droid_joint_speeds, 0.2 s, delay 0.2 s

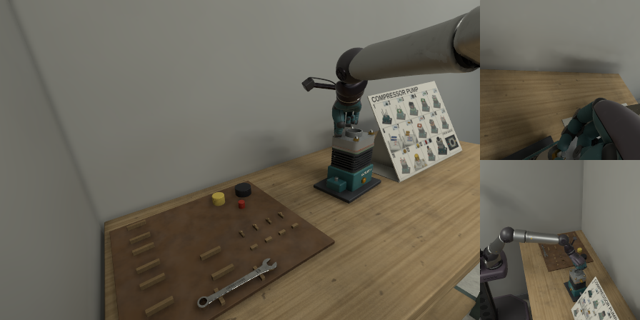R joints 49 43 37 62 -48 52 41, 641 -349 173, 1 0 -100, 67 -74 0, 1, tips 18 35 106, 18 58 109, 7 44 68, -10 40 61, -21 40 55. Torso joints 595. Base. Camera 178 225 417, 82 -41 -40, -48 -87 -9

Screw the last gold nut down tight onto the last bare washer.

[-0.16, -0.01, -0.18, -0.04, -0.06, 0.16, 0.39, 1.00, 0.000, 0.000, 0.000, 0.000, 0.000, 0.000, 0.000, 0.000, -0.009, 0.000, 0.004, -0.007, -0.002, 0.006, -0.010, 0.000, 0.000, 0.000, 0.00]
